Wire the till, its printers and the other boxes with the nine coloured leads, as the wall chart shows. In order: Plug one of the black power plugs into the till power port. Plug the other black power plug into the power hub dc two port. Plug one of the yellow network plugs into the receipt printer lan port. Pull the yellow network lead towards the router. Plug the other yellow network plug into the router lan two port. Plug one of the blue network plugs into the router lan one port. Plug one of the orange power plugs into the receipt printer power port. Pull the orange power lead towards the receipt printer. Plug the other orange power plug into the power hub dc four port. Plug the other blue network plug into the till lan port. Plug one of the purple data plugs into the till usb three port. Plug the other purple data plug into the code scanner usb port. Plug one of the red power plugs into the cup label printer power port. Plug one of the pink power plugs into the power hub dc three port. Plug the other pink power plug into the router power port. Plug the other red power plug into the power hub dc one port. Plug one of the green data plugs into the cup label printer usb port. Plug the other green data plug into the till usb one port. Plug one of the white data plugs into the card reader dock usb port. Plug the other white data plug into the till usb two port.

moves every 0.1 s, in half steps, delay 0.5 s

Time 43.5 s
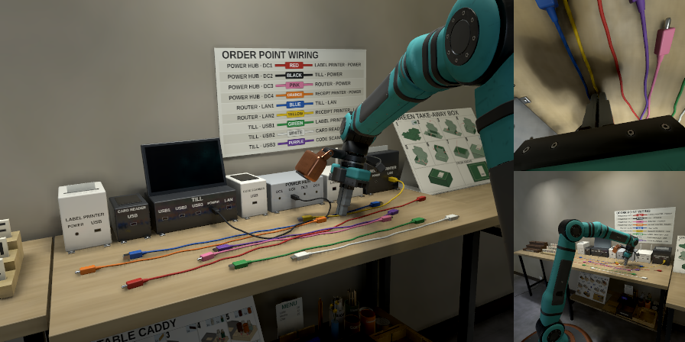C511 R552580501477597488545500411002

R597492531
R595494531
R587494529
R578494527
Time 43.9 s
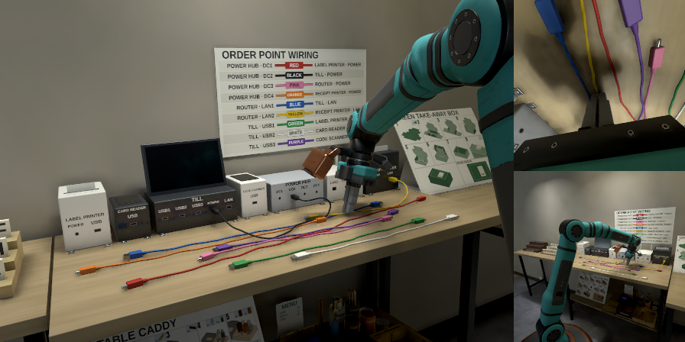C511 R558579503477597488545500411002

R558494521
R542496515500500498518
R524498507
hold
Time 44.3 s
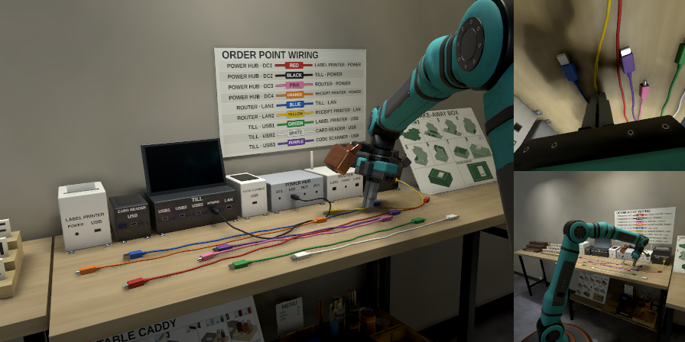C511 R573578508476596488545500411002

R504496499
R500494498
R493482496497500507500
R488470493495500513500
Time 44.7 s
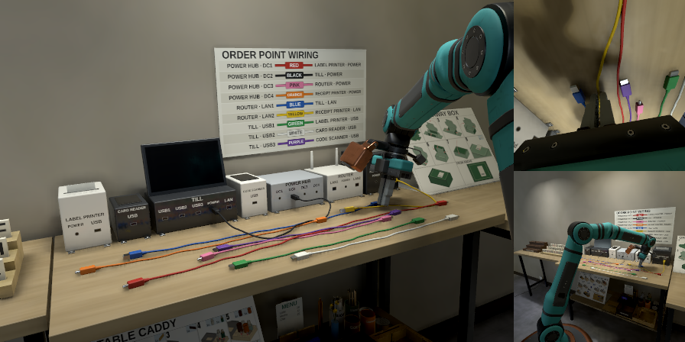C511 R584578513476596488545500411015

R479454488491500523500
R468448485486502528500
R448452481484504530500
R431462475486506530500
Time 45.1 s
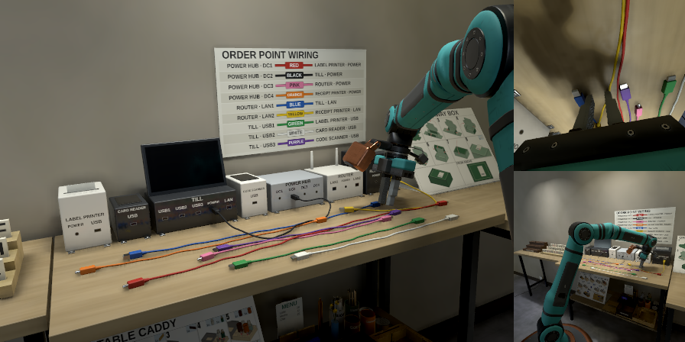C511 R585577513477597488545500411020

R416474472488508527500
R413482471489510525500
R427488476490508521500
R445492482493506516500
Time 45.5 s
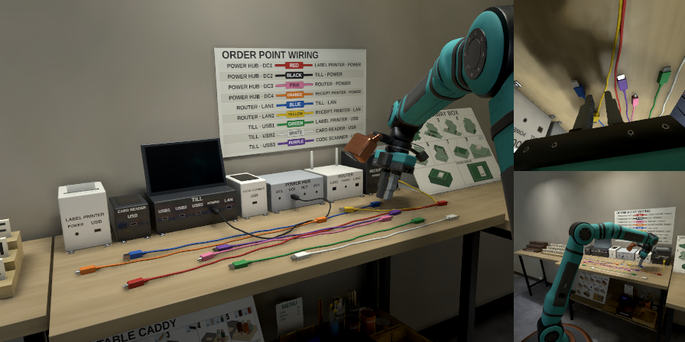C511 R583572512468593484545500411020

R467494489
hold
hold
hold
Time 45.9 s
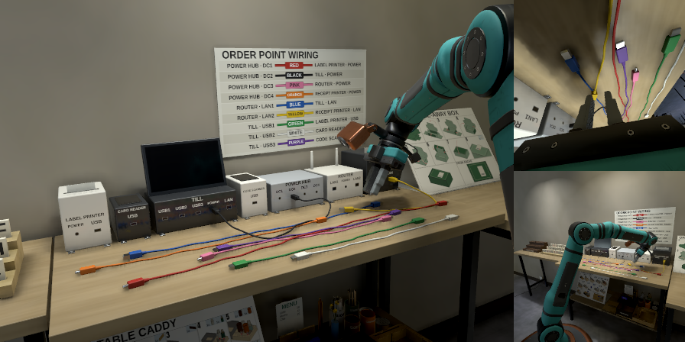C511 R571567508454586479541500409020

hold
R491500498500512500500
R485504499500522500500
R478508501500536500500
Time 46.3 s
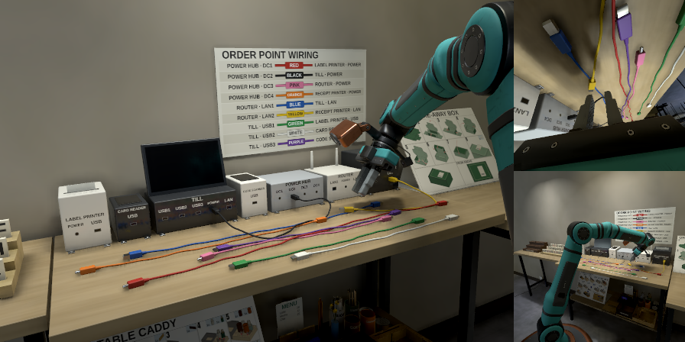C511 R564567506447582478539500408020

R474510502500542500500
R470514505500546500500
R472516504502544500500
R478524503502534500500
R486530501502522500500
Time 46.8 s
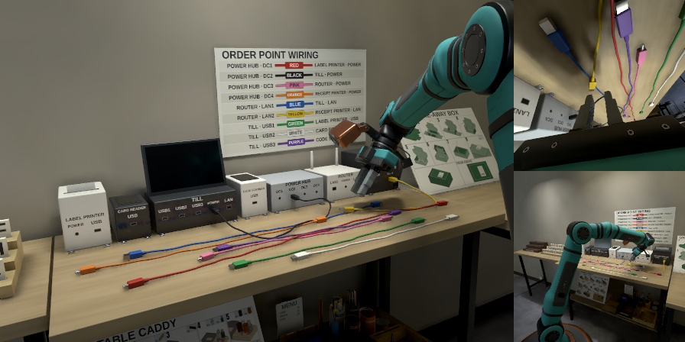C511 R563567506446582480535500406020

R492536500
R496542499
R498536499
R499528496
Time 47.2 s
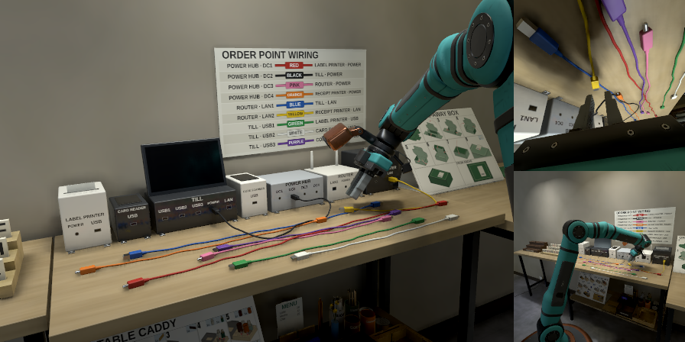C511 R559570507443582492512499401020

hold
hold
hold
R500498498500500500480
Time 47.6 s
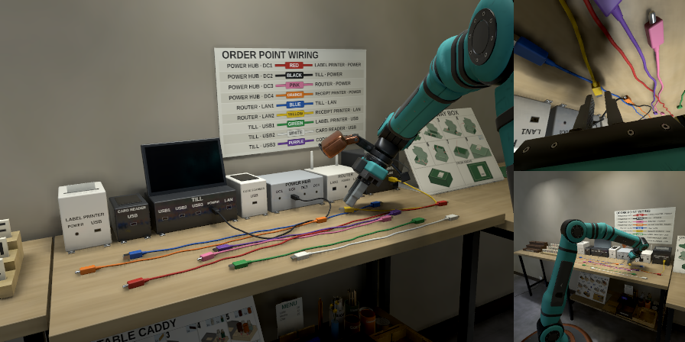C511 R558575507443582498503500400020

hold
hold
hold
hold
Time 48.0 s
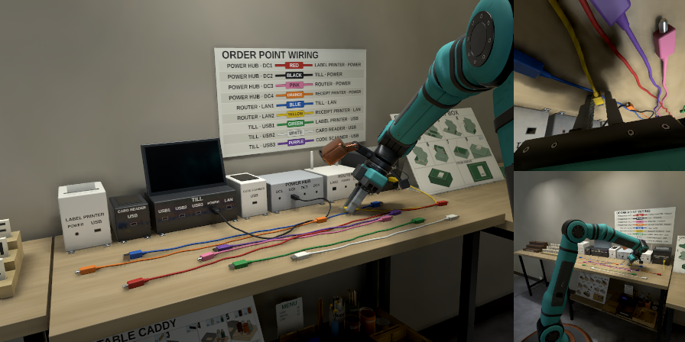C511 R557579507443582499502500400020

hold
R500496498500500500510
R500496498500500500506
hold
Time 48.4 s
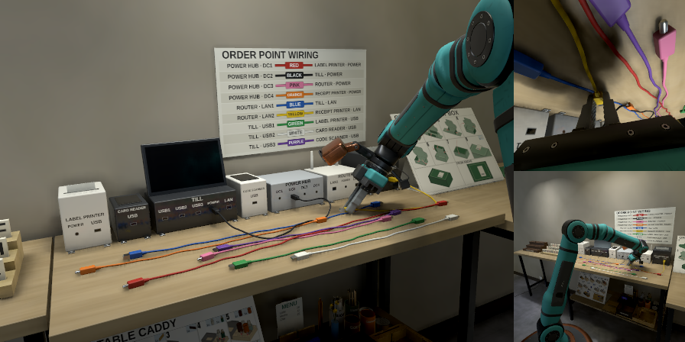C511 R558579507443582498502500400013

hold
R501498498
R506498499
R510498498502500500480
hold
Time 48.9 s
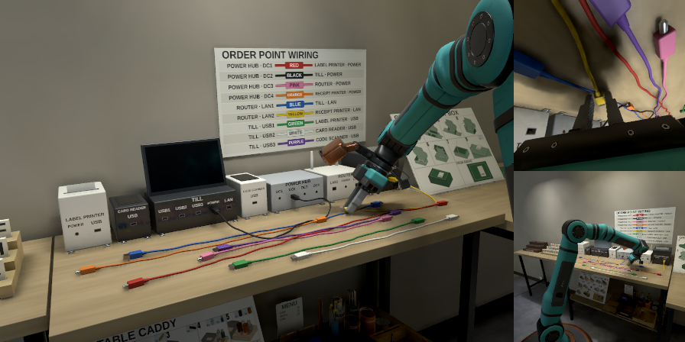C511 R558579507443582498502500400019

hold
hold
hold
hold
R505476503500504500500
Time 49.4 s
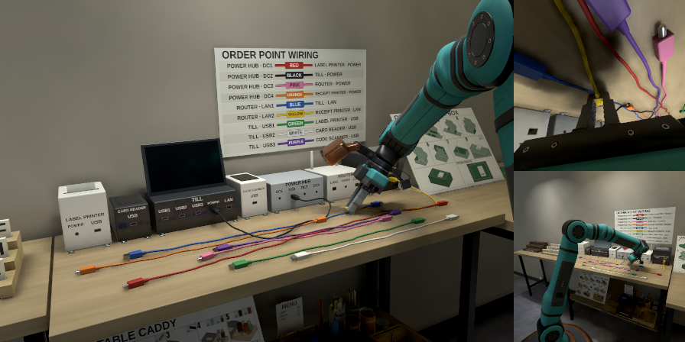C511 R559579507443582499503500400013

R510456508500510500500
R521430518500520500500
R531418526500530500500
R536424533500538500500
R539440536500544500500
R536464533500548500500
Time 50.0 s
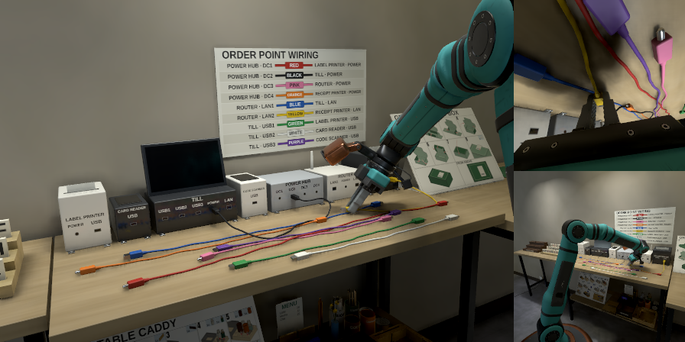C511 R559579507443582499502500400013

R534480531502550500500
R533488529502550500500
R531492528502550500500
R531494528502552500500
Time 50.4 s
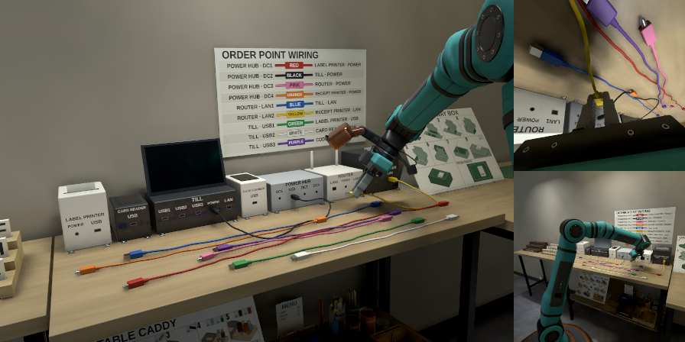C511 R563568511443582506489500401013

R531496528502552500500
R531494526502550500500
R533494527502550500500
R530500530502550500500
